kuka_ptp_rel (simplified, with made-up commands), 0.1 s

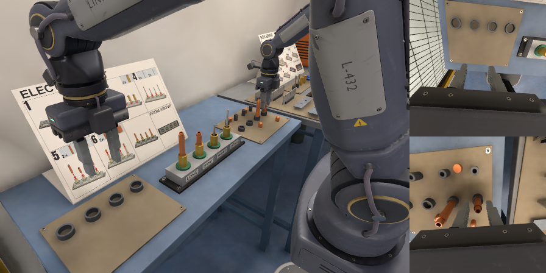R joints 5 34 -11 94 -18 49 -3, 486 -326 50, 0 0 -100, 0 -100 0, 34. L joints 19 18 0 86 -20 71 -13, 448 411 184, 0 0 -100, 0 -100 0, 42. Torso joints 528. Base. Camera 73 574 448, 55 -67 -50, -77 -64 0

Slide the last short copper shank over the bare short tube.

R: PTP_REL {A1 0.01, A2 0.08, A3 -0.02, A4 0.06, A5 -0.01, A6 -0.15, A7 0.03}
